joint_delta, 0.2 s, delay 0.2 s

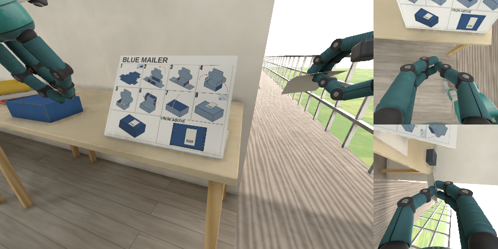R joints 43 75 -45 138 1 -60 82, 515 -222 1035, 95 16 -27, 27 4 96, 0, tips 0 -6 145, 12 5 146, -12 7 146. L joints 101 88 -89 131 -103 59 -34, 447 237 1009, 45 -13 -89, -26 -97 1, 0, tips 0 6 145, 12 -3 146, -12 -4 146. Torso joints 476. Base. Head 4 24. Camera 200 7 1064, 91 6 -41, 7 -100 0

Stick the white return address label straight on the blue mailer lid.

R500499500500500499500500t500512494i500488494m500490496 L500500500500500499500500t500498499i500502499m500501500 B486561445
